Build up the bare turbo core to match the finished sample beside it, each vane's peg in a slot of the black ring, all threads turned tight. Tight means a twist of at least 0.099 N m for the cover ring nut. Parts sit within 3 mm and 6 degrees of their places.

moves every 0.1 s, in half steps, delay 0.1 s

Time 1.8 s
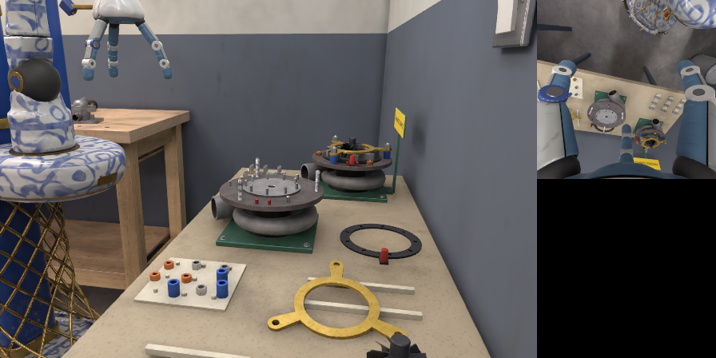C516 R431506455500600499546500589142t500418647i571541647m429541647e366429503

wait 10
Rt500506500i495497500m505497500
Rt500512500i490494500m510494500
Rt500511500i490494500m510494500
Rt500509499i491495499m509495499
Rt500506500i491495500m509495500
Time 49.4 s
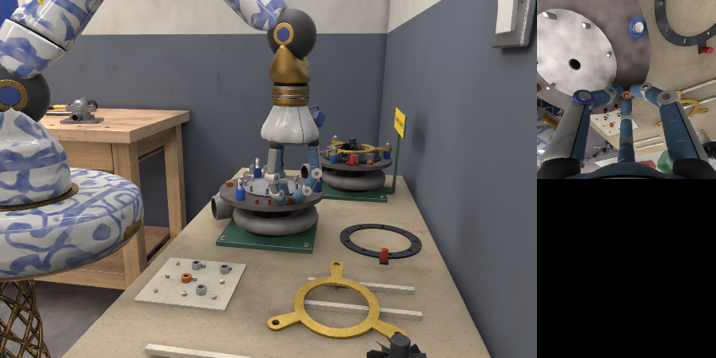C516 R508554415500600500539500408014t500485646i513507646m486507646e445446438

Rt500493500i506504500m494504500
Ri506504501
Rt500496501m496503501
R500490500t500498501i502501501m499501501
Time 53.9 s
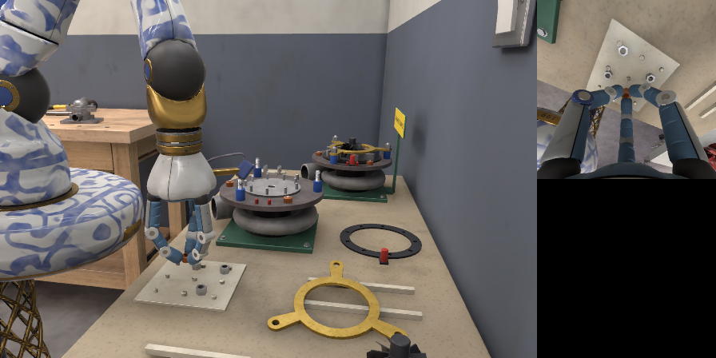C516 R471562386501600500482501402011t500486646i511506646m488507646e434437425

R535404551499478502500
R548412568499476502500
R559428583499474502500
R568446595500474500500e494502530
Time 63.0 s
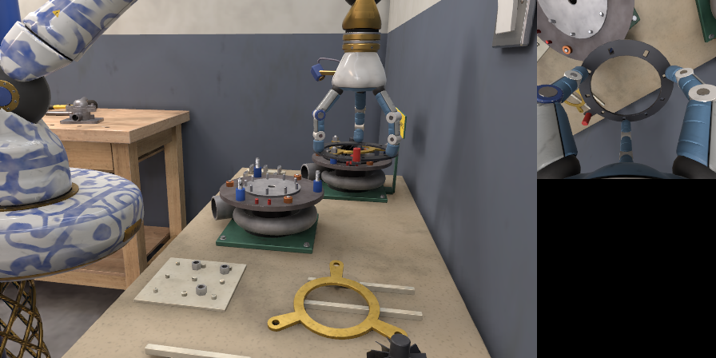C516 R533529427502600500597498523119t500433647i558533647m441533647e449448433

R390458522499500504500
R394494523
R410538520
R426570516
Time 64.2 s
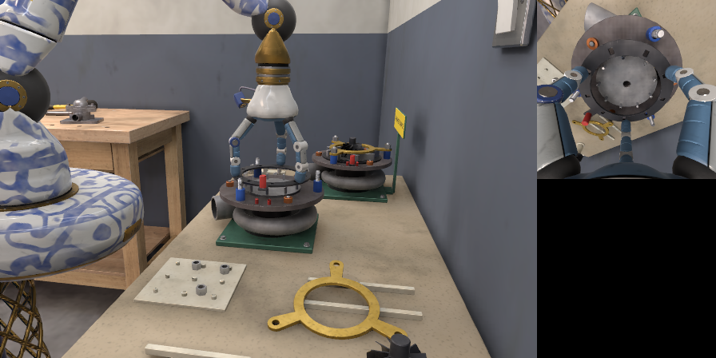C516 R502547433500600500597500523119t500433647i558533647m441533647e434439433

R500498500
R500502500
R500508500
R500510500501500498500
R500510500
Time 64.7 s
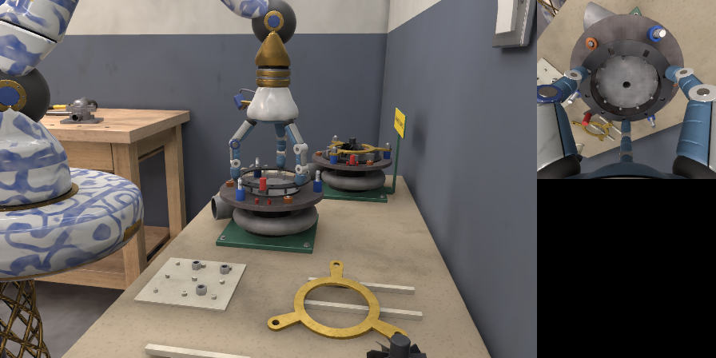C516 R502549433500600500597500523119t500433647i558533647m441533647e435439434

R500510500
R500508500
R500506500
R500504500
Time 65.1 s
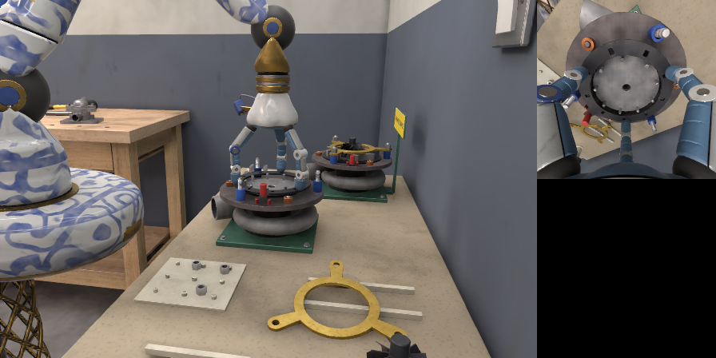C516 R502551433501600500597499523119t500433647i558533647m441533647e436440434

R499504502
Re500502511
R498504499
R500498500500500500500e500500494
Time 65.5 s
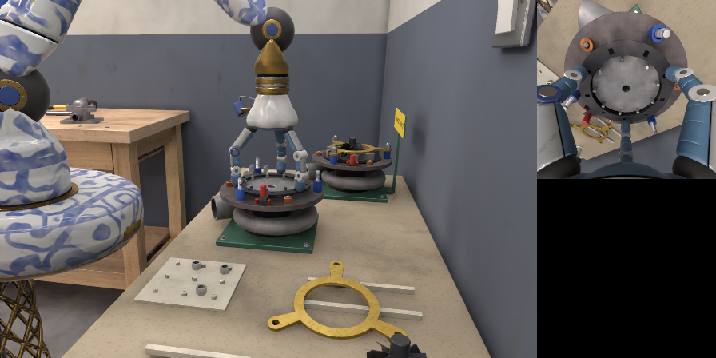C516 R502551433501600499597499523119t500433647i558533647m440533647e436440435

hold
hold
hold
hold
hold
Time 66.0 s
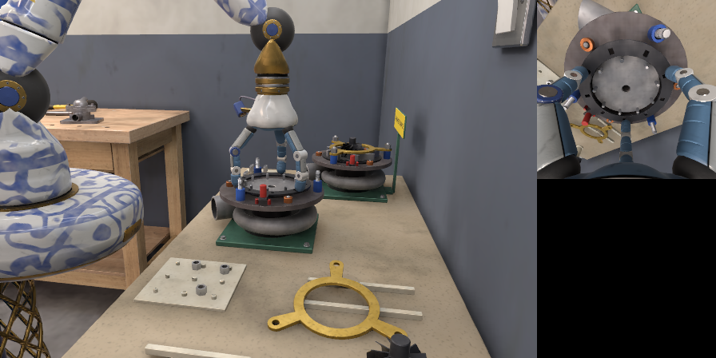C516 R502551433501600500597499523119t500433647i558533647m440533647e436440434

R498500499
R498504499
hold
hold
hold
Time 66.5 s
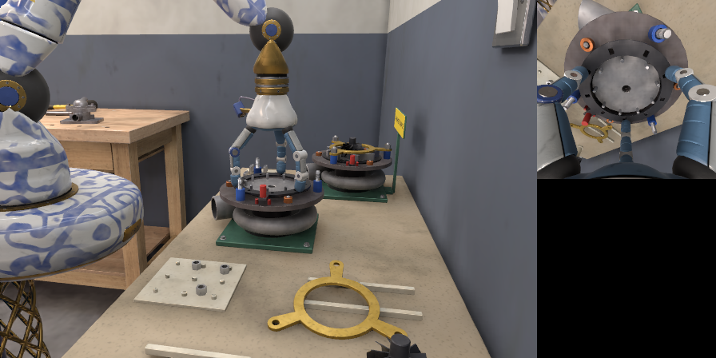C516 R502551433502600499597499523119t500433647i558533647m440533647e436440434

hold
R500500500
R497498501
hold
R498502499
R500502500
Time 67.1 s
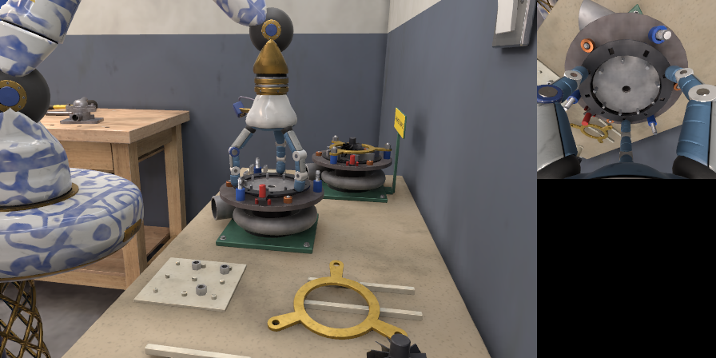C516 R502552434501600499597499523119t500433647i558533647m440533647e436440434

R500504500
R500504500
hold
R500502500
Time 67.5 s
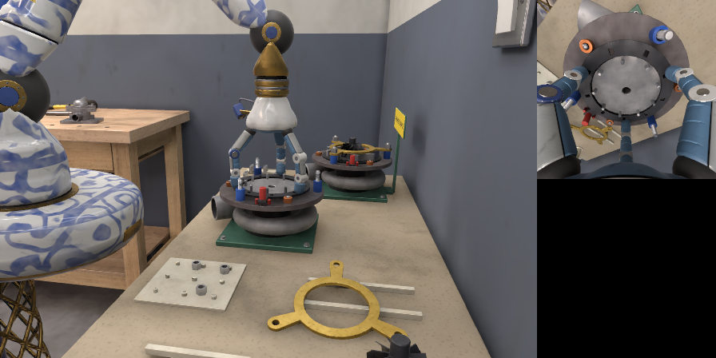C516 R502553434501600500597499523119t500433647i558533647m440533647e436440434

R500502500
hold
hold
hold
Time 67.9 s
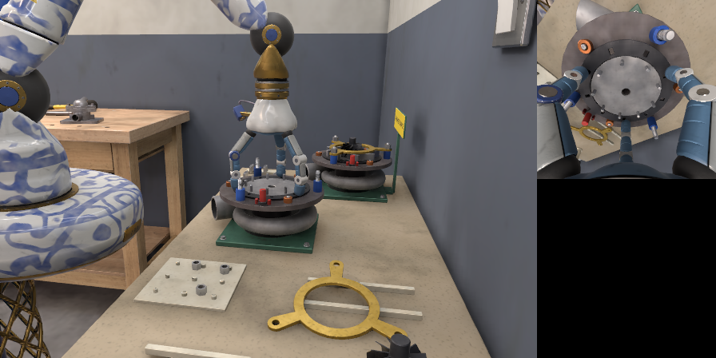C516 R502553434501600500597499523119t500433647i558533647m440533647e437440434

R498502499t500523500i469483499m531483500
R498504499t500512501i483491502m518491502
Rt500498500i499500501m502500501
R500500500t500493500i505503500m496503500
R500484500t500492500i506504500m495504500
R500466500500498500500t500493499i506504499m495504499
